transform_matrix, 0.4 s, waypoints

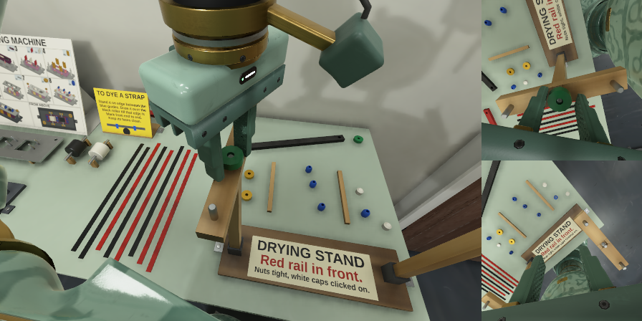R 441 -149 1250, 0 -1 -100, -26 -96 1, 46. L 291 109 1144, 1 0 -100, -96 27 -1, 37. Base. Head 24 50. Camera 152 32 1328, 58 26 -77, 41 -91 0
right matrix: 0.965 -0.263 0.000 0.441 -0.263 -0.965 -0.009 -0.149 0.002 0.009 -1.000 1.250; gripper: 0.046
left matrix: -0.271 -0.963 0.006 0.291 -0.963 0.271 0.000 0.109 -0.002 -0.006 -1.000 1.144; gripper: 0.037
base: 0.000 0.000 0.000
head: 0.425 0.877

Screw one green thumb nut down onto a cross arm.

left matrix: 0.564 -0.825 0.007 0.291 -0.825 -0.564 0.001 0.109 0.003 -0.006 -1.000 1.144
base: 0.000 0.001 -0.001
